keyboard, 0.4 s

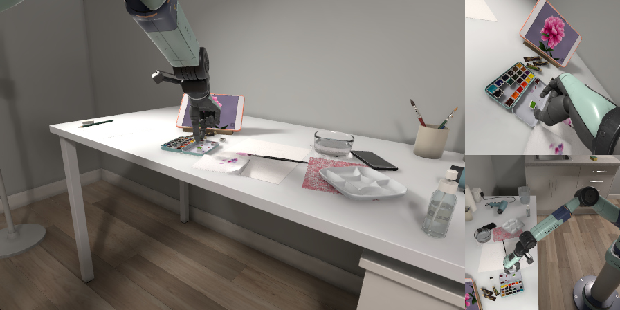R -87 229 832, 0 100 0, 23 0 97, 17, tips 15 25 124, 15 69 125, 6 43 74, -10 40 66, -21 39 60. Camera 1019, 1 33 95, 100 -4 0

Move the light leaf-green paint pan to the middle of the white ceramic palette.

> d1 f2 x1 thumb 0 3 0 index 0 -1 0
